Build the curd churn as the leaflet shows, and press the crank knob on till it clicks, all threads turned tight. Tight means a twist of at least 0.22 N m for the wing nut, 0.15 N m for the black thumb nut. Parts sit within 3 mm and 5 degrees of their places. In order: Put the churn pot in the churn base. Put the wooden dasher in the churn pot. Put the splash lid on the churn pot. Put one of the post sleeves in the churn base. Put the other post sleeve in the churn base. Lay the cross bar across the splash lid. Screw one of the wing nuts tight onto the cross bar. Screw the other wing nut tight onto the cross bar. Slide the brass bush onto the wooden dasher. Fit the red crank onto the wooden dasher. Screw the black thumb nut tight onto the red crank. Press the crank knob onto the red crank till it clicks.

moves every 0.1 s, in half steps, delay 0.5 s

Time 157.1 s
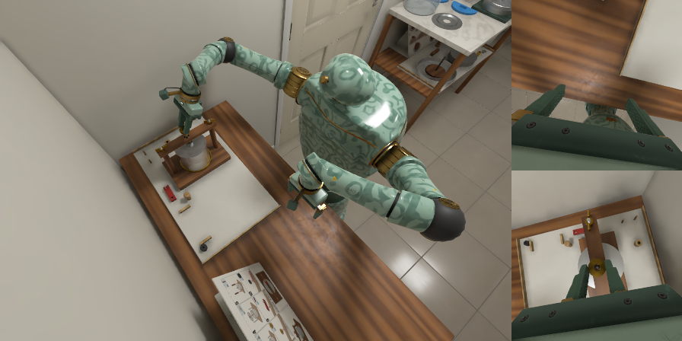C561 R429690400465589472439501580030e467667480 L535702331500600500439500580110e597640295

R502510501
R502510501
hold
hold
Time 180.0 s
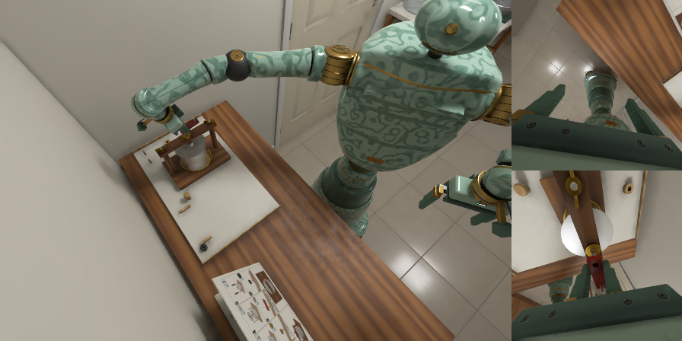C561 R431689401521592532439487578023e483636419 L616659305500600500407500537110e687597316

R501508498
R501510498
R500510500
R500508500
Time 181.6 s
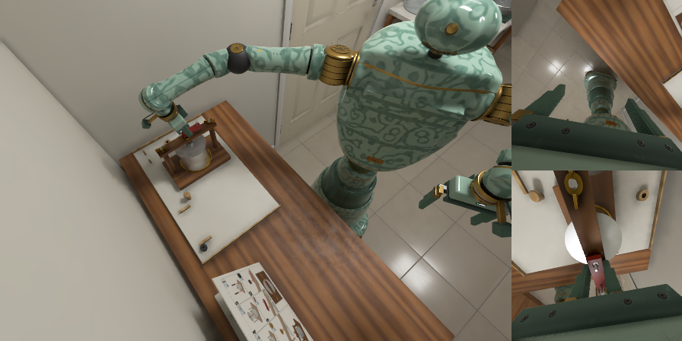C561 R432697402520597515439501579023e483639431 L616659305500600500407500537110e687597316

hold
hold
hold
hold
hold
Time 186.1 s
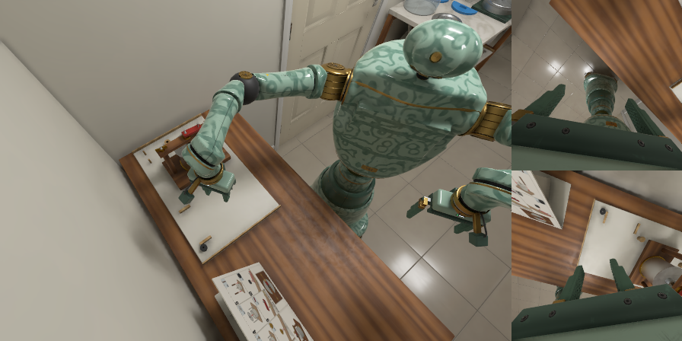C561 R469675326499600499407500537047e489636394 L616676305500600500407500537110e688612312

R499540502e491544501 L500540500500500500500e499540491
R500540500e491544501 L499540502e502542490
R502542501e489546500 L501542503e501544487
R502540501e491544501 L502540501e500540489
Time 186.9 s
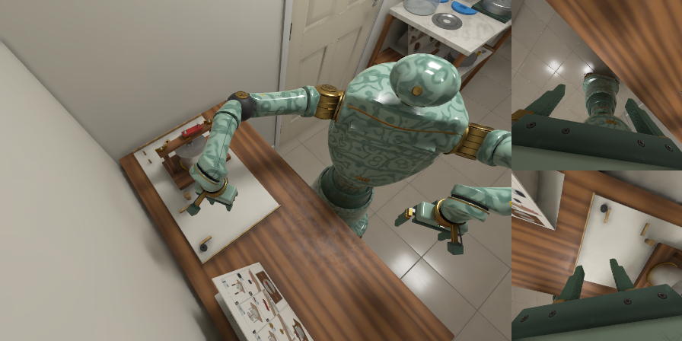C561 R469693326500600500407500537047e485655395 L616694305500600501407500537110e688630308

R501540503e491542501 L501538503e500538489
R499538502e492542499 L502536501e500538489
R500536500e492542499 L500538500e498538488
R502536501e492542499 L500538500e498540488
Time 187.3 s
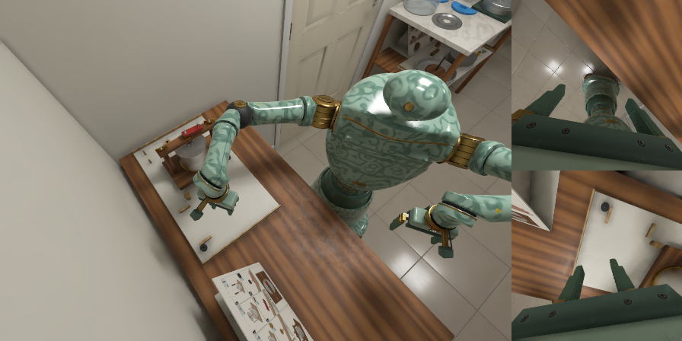C561 R469703326500600500407500537047e483665395 L616703305500600501407500537110e688639306

R501538503e490544498 L502538501e499542487
R499540502e490544498 L502540501e499540487
R500534500e492540499 L499536502e498536488
R501536503e492542499 L501538503e498538488
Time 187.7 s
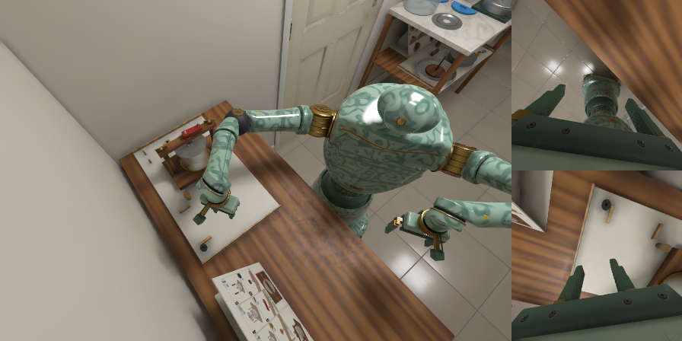C561 R469711326500600500407500537047e480675395 L616711305500600501407500537110e688648303

R501538503e491544501 L502538501e498538488
R501536503e491544501 L501536503e498538488
R501530503e492542499 L501530503e500536489
R501524503e492536499 L501524503e501532492
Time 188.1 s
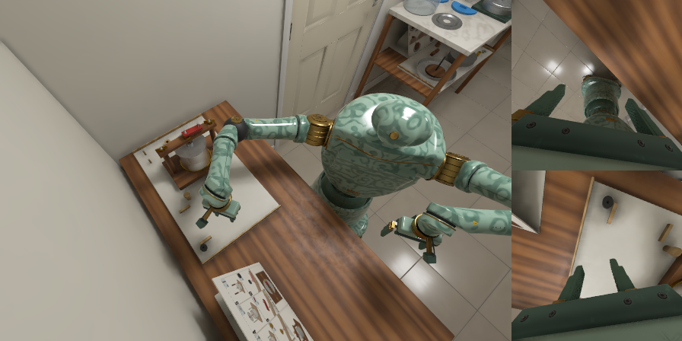C561 R469720326500600500407500537047e478685395 L616721305500600501407500537110e688657300

R501514503500500500500e496524500 L501516503e500520496
L503506503498500499500e501508498
hold
hold
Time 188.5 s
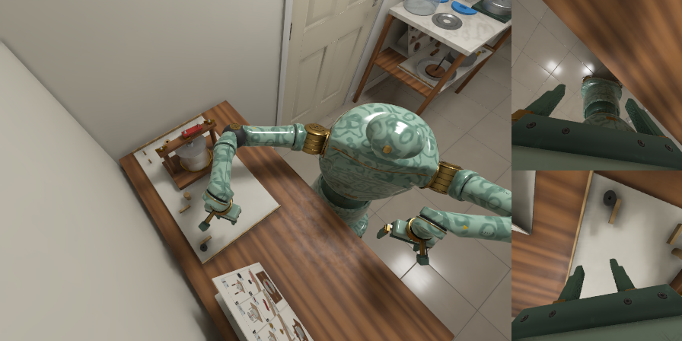C561 R469728326500600500407500537047e476694395 L616729305500600501407500537110e687665298

R502502501500500500500
hold
L499500502
R492498492500494500500
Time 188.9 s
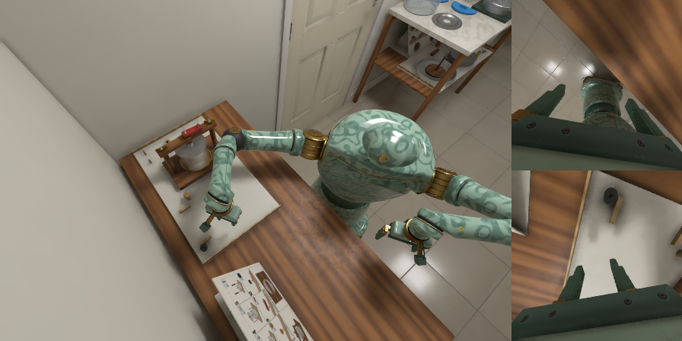C561 R469731327500600499407500537047e475700395 L616732305500600500407500537110e688670297

R474498479500482500500
R461496464499472502500
R451494456499466502500
R445494449499464502500
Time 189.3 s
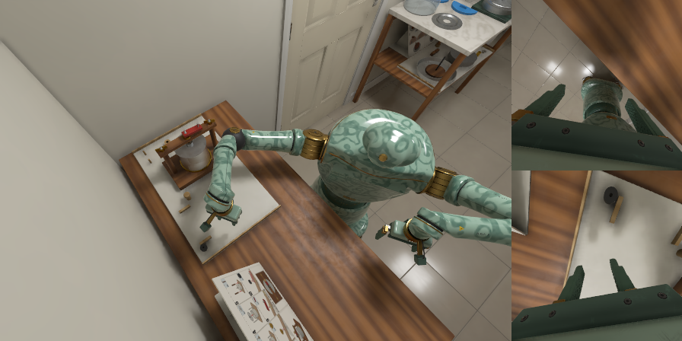C561 R469731327500600499407500537047e475700395 L616732305500600500407500537110e688670297

R442498448499462502500
R448504453499464502500
R459512459499474502500
R468518472499482502500
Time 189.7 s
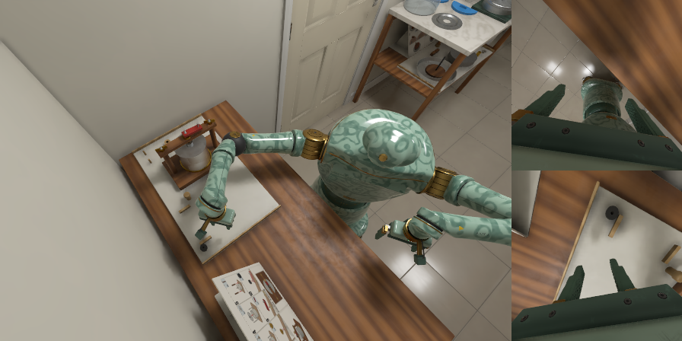C561 R464730322500600499403500526047e476699390 L616732305500600500407500537110e687669297

R483522484499488502500
R492518492498492504500
R496510498
hold
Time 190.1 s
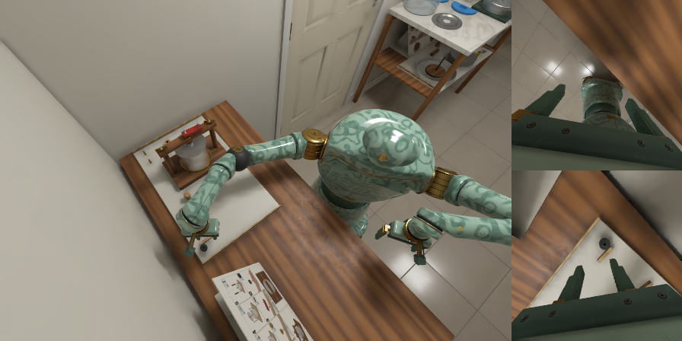C561 R452730311500600499400500498047e480700374 L616732305500600500407500537110e687669297

hold
R498512499
R495526496
R495534496501500498500
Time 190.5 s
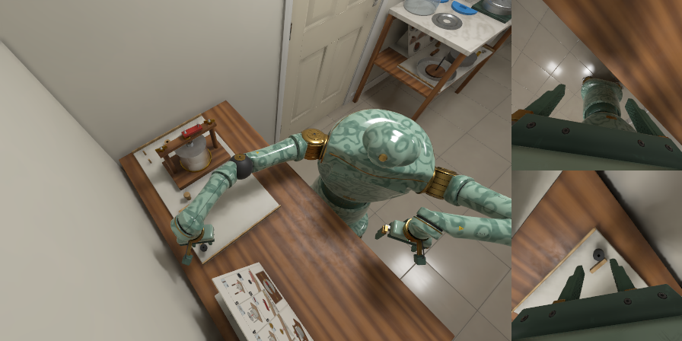C561 R447735307499600499401499488047e482702367 L616732305500600500407500537110e687669297

R496534498
R500534500
R500528500
R499522502
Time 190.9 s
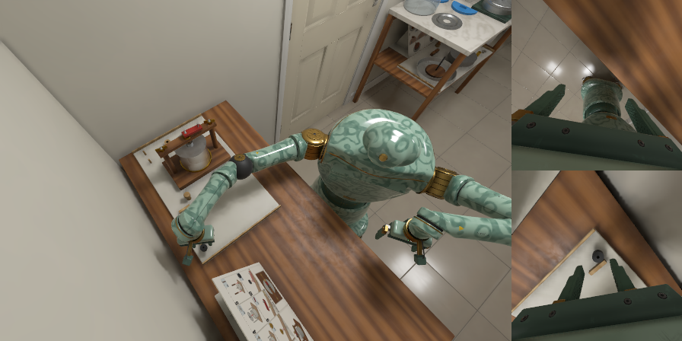C561 R447737306499600499401499487047e482703367 L616732305500600500407500537110e687669297

R502516501
hold
hold
R499498502500500500460
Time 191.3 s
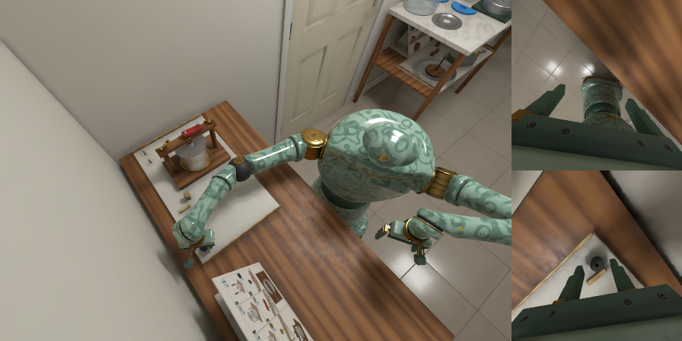C561 R446745306499600499401499487047e481707367 L616732305500600500407500537110e687670297

R499498502500500500460
R502498501500500500467
hold
hold
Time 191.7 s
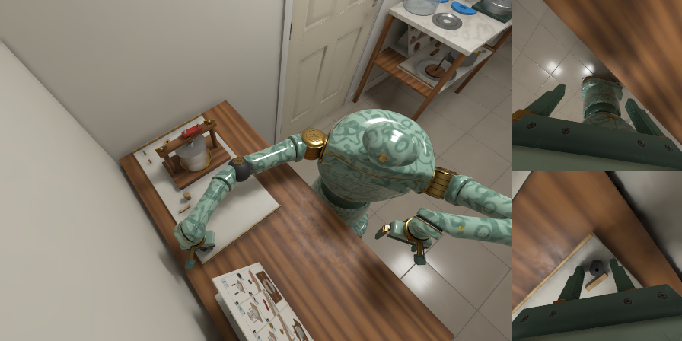C561 R446747306499600499401499487047e481709368 L616732305500600500407500537110e687670297

hold
R508474501500502500500
R521450502500504500500
R547442506499508502500
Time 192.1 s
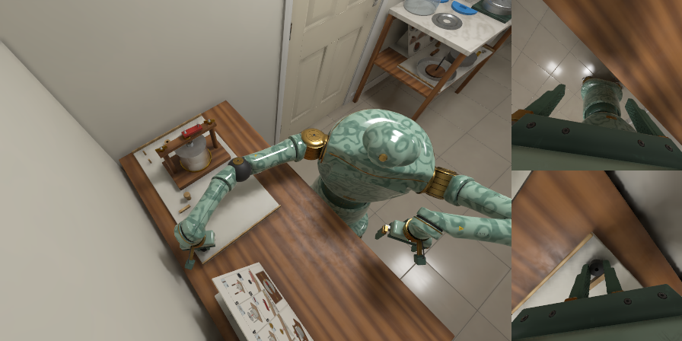C561 R446747306499600499401499487024e481709368 L616732305500600500407500537110e687670297

R570444509500510500500
R588446513501514498500
R600448513501516498500
R602452514501516498500
R596458514502514496500
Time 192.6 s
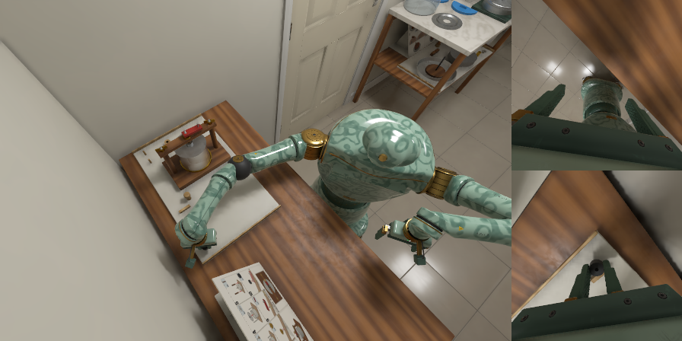C561 R450740306499600499401499490024e481706369 L616732305500600500407500537110e687670297

R582466510502512496500
R570470508501512498500
R553476507501508498500
R539482505501506498500
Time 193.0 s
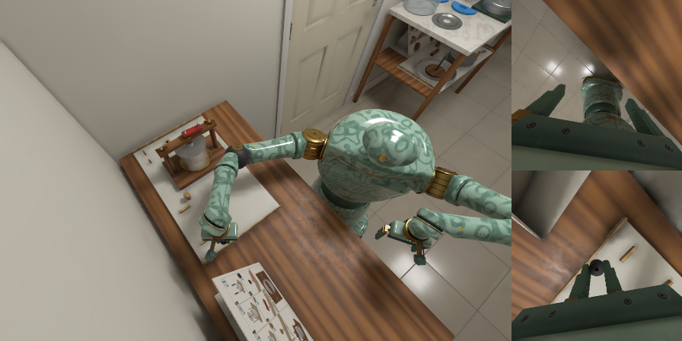C561 R470729308498600498400498501024e479700376 L616732305500600500407500537110e687670297

R521492502
R506496500
hold
hold
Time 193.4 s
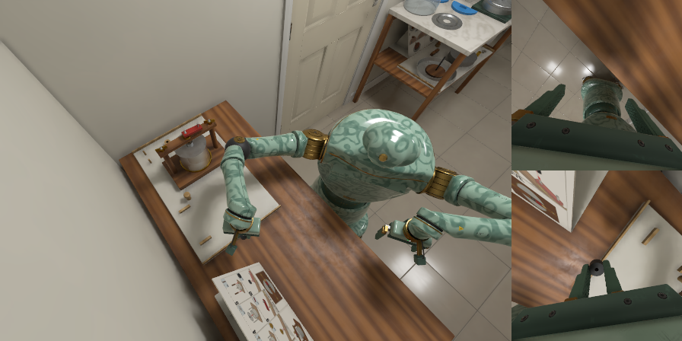C561 R487722310499600499400499510024e480692379 L616732305500600500407500537110e687670297

R501498503
R501490503e502490505 L501492503
R501478503498500499500e507472509 L503478503499500502500e505480509
R502464505497500501500e511456511 L502466505e505468513
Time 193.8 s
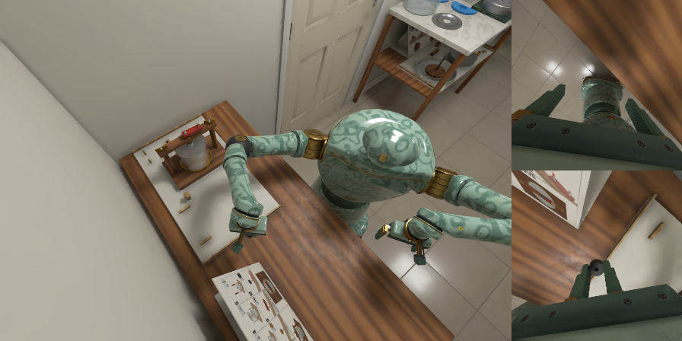C561 R490720311499600499401499512024e481690379 L616732305500600500407500537110e687670297

R502452505e514448508 L502456505e502458516
R501446503e517442507 L501448503e503452519
R501444503e517442505 L502444501e502452520
R502450501e516450504 L502452501e502458516
R500458500e512456503 L500458500e499460513
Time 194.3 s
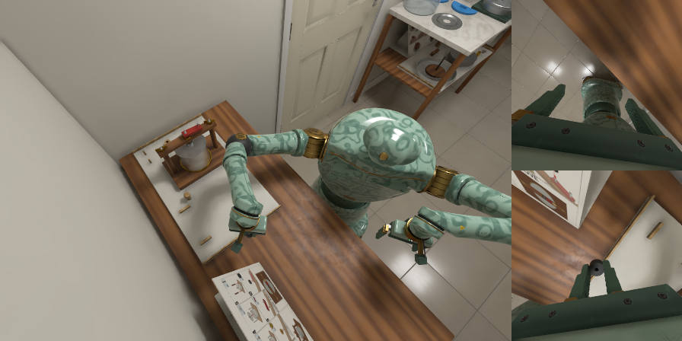C561 R490718311500600499401500512024e482687380 L616730306500600500407500537110e688667298

R500460500e512456503 L500460500e499458513
R501456503e514454504 L499458502e501458513
R502460501e512458503 L501460503e500462511
R500462500e513458501 L502460501e502460512
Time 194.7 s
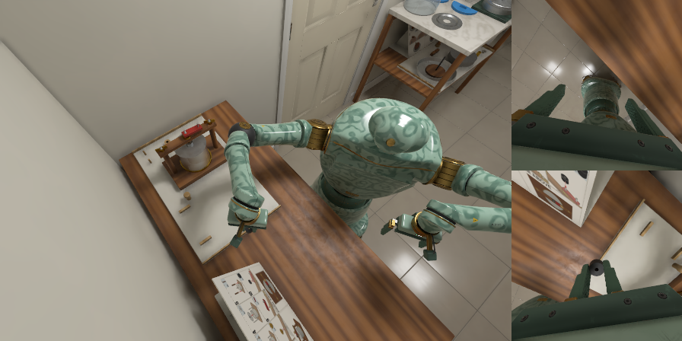C561 R490708312499600498401499512024e486674381 L616720306500600500407500537110e689657302

R500460500e513456501 L501458498e499458513
R500458500e513458501 L500458500e500458511
R500458500e513458499 L500460500e498460510
R500462500e513460499 L500460500e498462510
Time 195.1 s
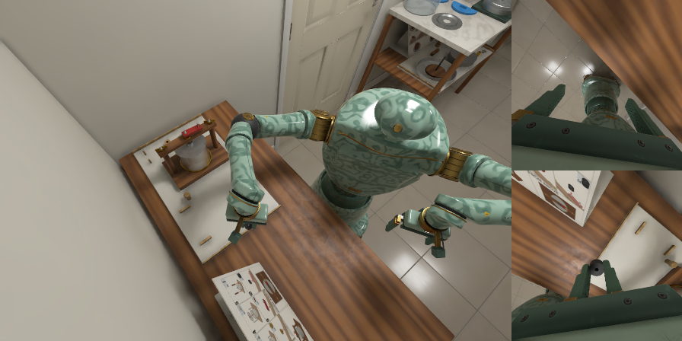C561 R490698312499600498401499512024e489664382 L616710306500600500407500537110e689648305

R501470498e510466498 L500468500e497466507
R501480498500500500500e507474499 L498480499500500500500e497472503
L499492497e498486499
R498500499
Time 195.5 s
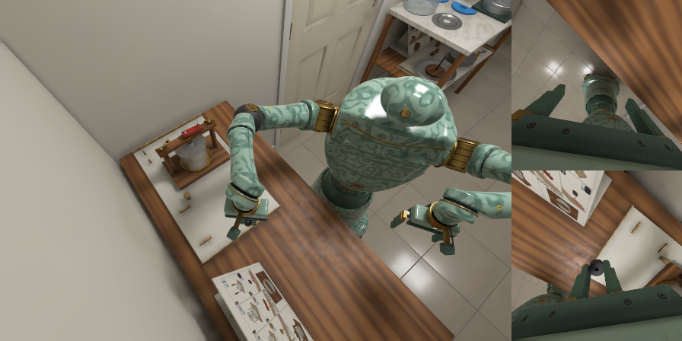C561 R490688311499600498401499512024e491654381 L616700306500600500407500537110e689639307

hold
hold
R501494503500500500500
B500500499
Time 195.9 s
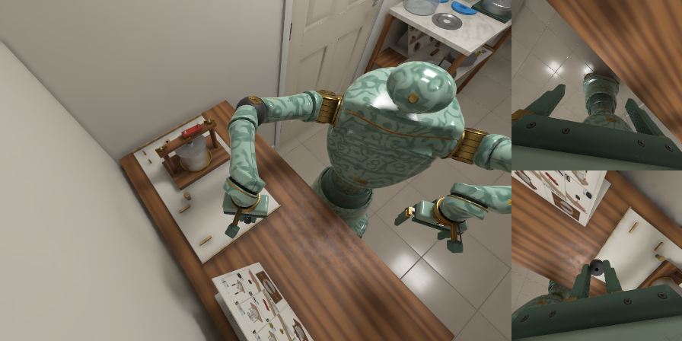C561 R490681311499600498401499512024e494647381 L616693306500600500407500537110e688631309

B501497491
B502491475
B503484458
B504480447
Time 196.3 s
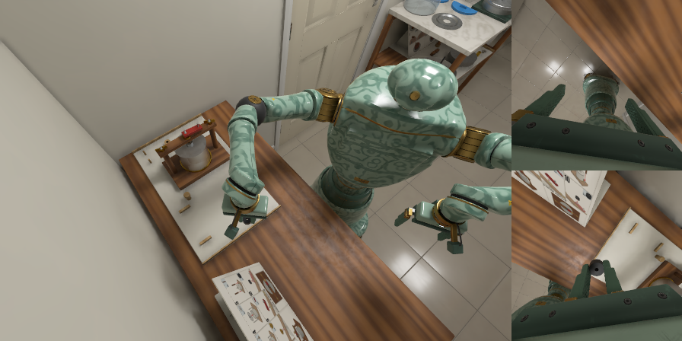C561 R490682311499600498401499512024e494646381 L616693305500600500407500537110e688631309

B504478442
B503479445
B503483454
B503488468
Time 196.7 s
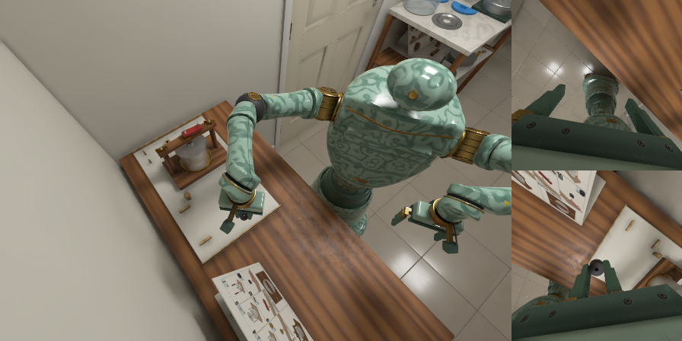C561 R488681313499600499401499514024e491646386 L613693305499600500408499539110e683631307

B501494484
B502496487
B505492474
B507486458
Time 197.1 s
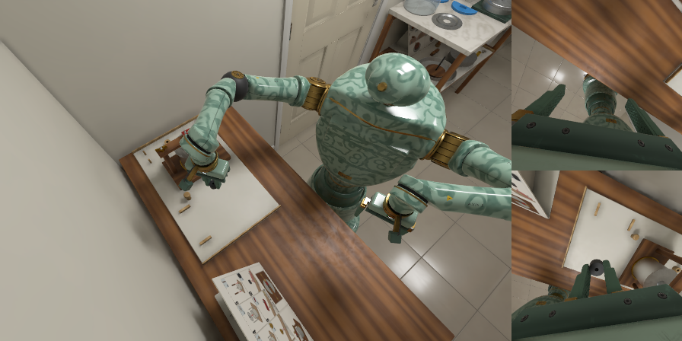C561 R461682342499600499405500532024e480646410 L583693311500600500416500555110e655631300

B508482447
B509481441
B509481443
B508484452
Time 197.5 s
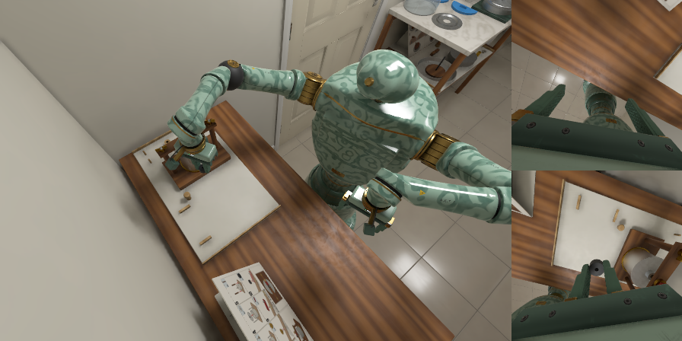C561 R454681354499600499408499538024e476646421 L573693315500600500421500561110e643631299

B506489465
B503495483
hold
hold
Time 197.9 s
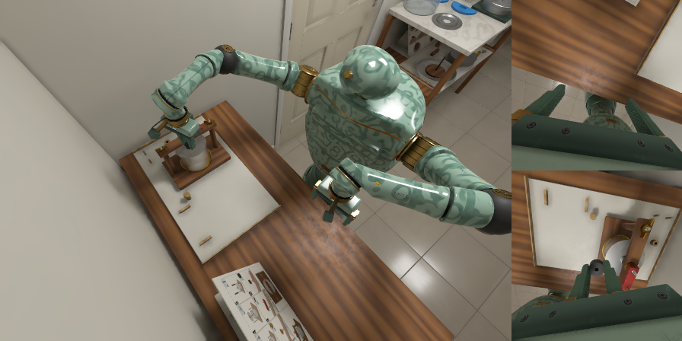C561 R437682381499600499415500552024e471646443 L549693323500600500431500572110e617631296

hold
hold
hold
hold
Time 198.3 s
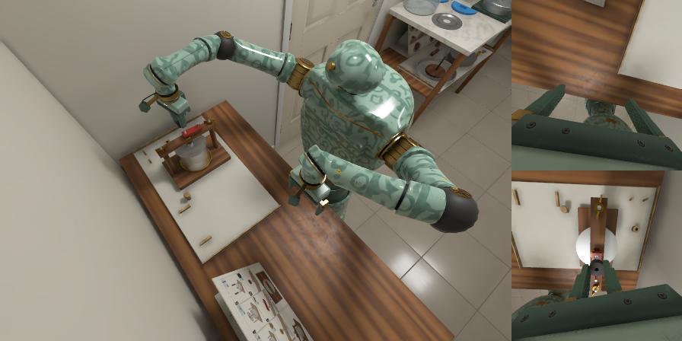C561 R429682400499600499421500561024e469646459 L535693331500600500439500579110e599631297

R501514503 L481500516494510508493
R497532507501502498500 L455500535486520518482
R494534508 L438500550482526523500
R498524506 L428500559481532529486
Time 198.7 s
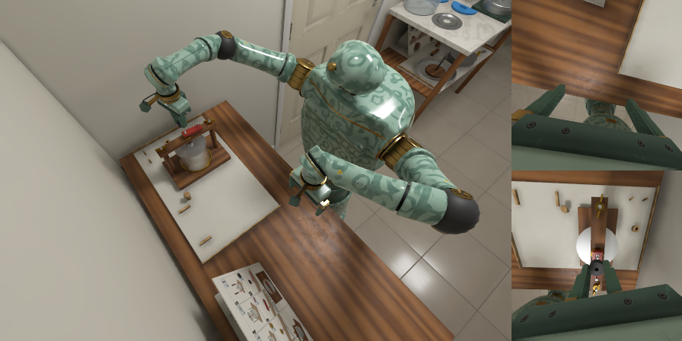C561 R430681400499600499421499561024e469646458 L535693331500600500439500579110e599631297

R501512503 L419500566480538537500
R502502501 L409498573479540541487
L404498579480542544500
L404496581483542545486
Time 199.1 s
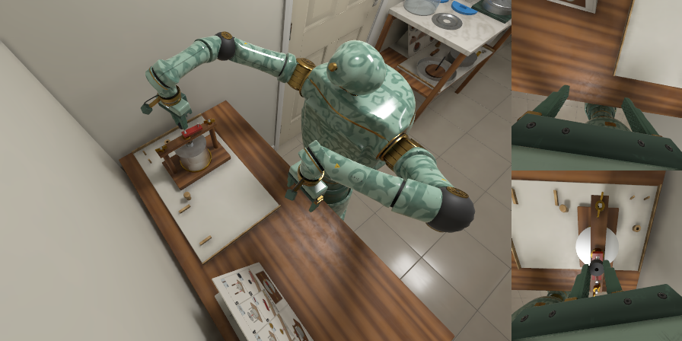C561 R430685400499600500421499561024e468648459 L530693334493600495445500584092e595630299

L405496582487542547500
L405494584489542547486
L404494586491542548500
L405492588493540549487
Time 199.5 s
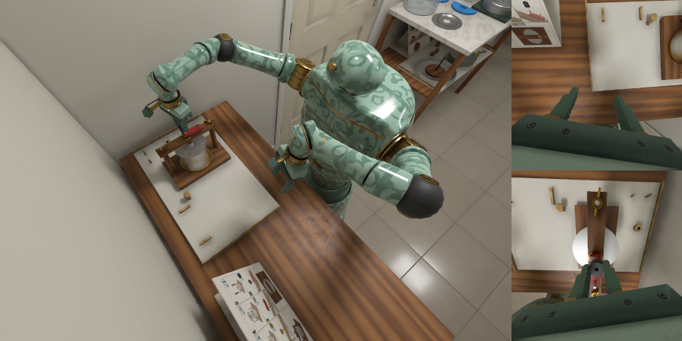C561 R429688401499600500421500562024e468650460 L512694348466593485469504595065e581629306

L409492590497540549500
L411492589499540549488
L419492581502536548500
L426492575503532545495
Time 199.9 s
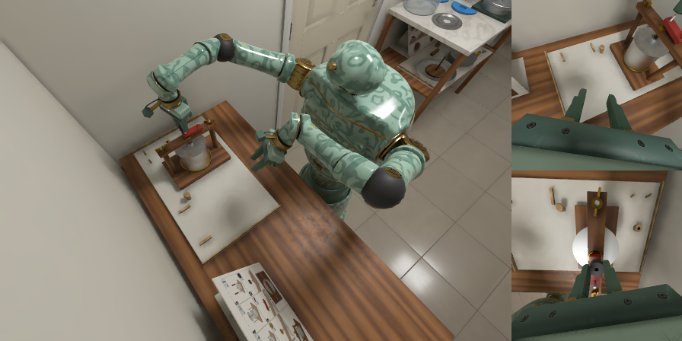C561 R429688401499600500421500562024e468650460 L493693364438578490495509599038e566635313

L438492565506528537500e469576522
L449492555507524531495
L463494541505518524500
L475498529504512517500
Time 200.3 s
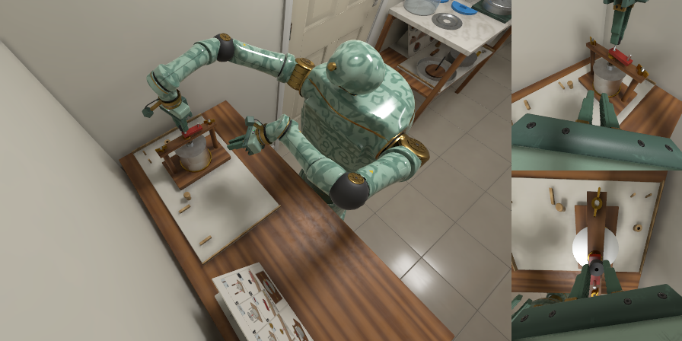C561 R429688401499600500421500562024e468650460 L473692384415551510520516597013e553651317

L488498514502506510500
L497498503
hold
hold
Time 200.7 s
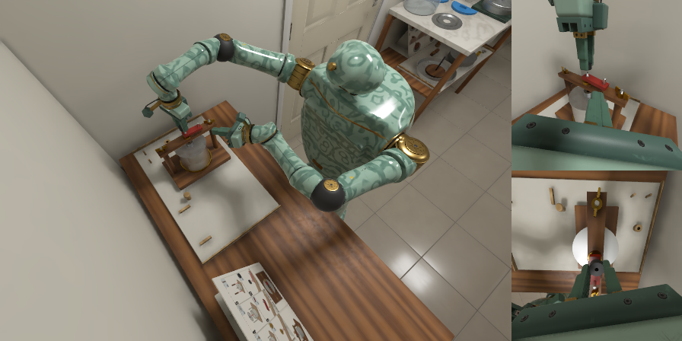C561 R429688401499600500421500562024e468650460 L456690401408522533538522590000e546667323

R503500499
R505504498
R507506499
R504506500
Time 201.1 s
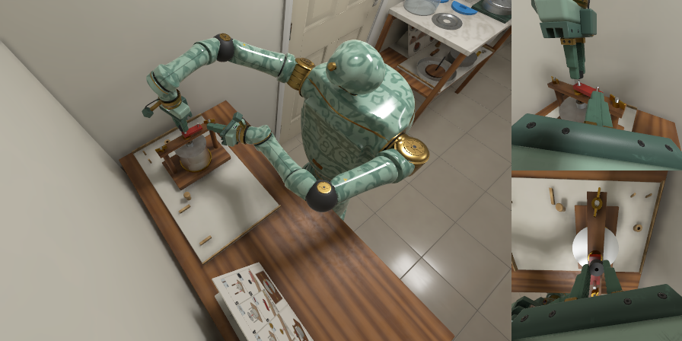C561 R429688401499600500421500562024e468650460 L452690405409514538541524588000e544673325

R502506501
R500508500
R502508501
R502510501
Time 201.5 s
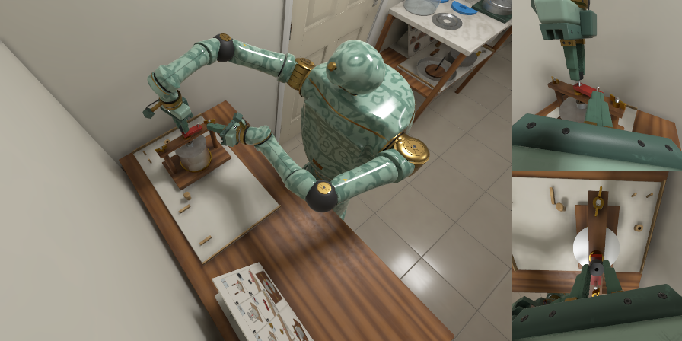C561 R430689401499600500421500562024e468650461 L452690405409514538541524588000e544674325

R503510499
R501508498
R500504500
R502502501
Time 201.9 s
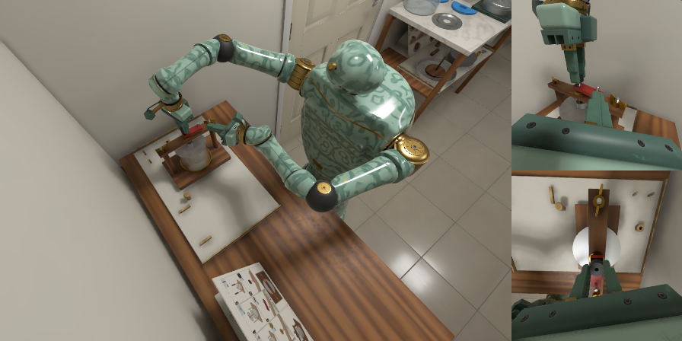C561 R430691401499600500421500562024e467651461 L452690405409514538541524588000e544674325

hold
R500500500
hold
hold
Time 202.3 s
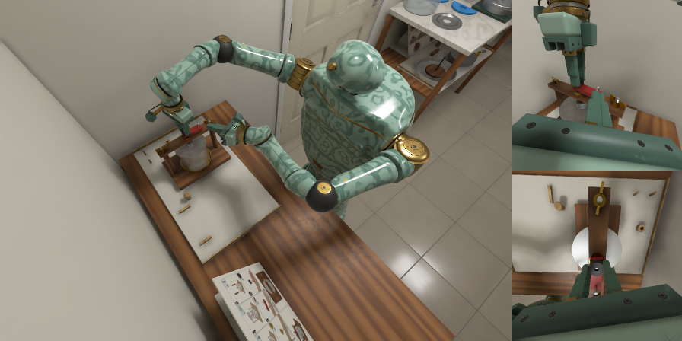C561 R430693400499600500421500562024e467652461 L452690405409514538541524588000e544674325

hold
hold
hold
R501500503 L492500503
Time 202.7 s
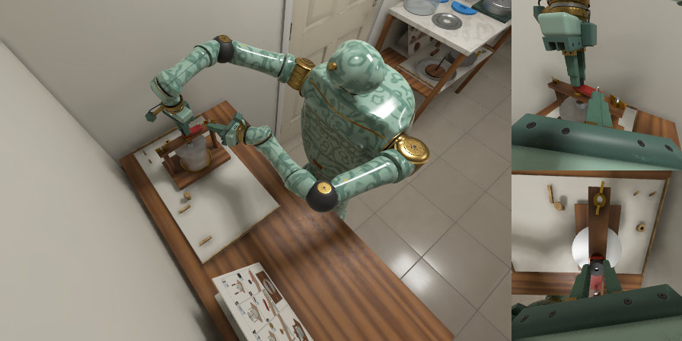C561 R430693400499600500421500562024e467652461 L452690405409514538541524588000e544674325

L484502508
L478504512497502501500
L475502513
L476502512
L478504511499500502500
L481504509
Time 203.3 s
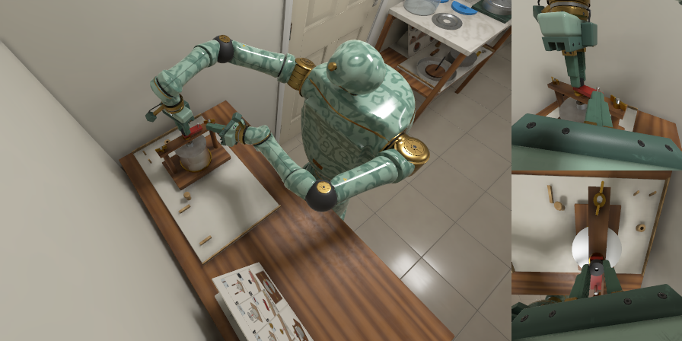C561 R430693401499600500421500562024e467652462 L451690405409514538541524588000e544674325

L486506507
L491508505
L496506500
L500504500
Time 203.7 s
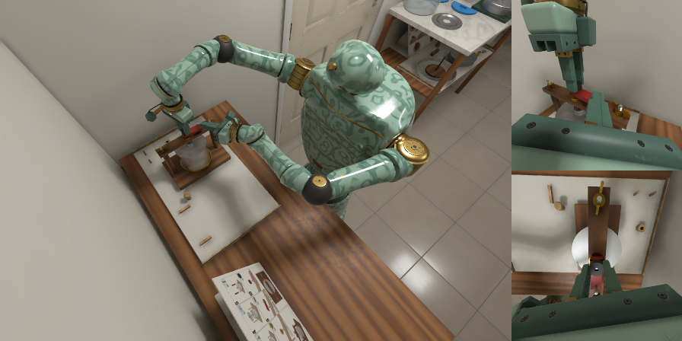C561 R430693401499600499421500562024e467652462 L445691408409514539541525588000e542674330

hold
hold
L500498500
hold
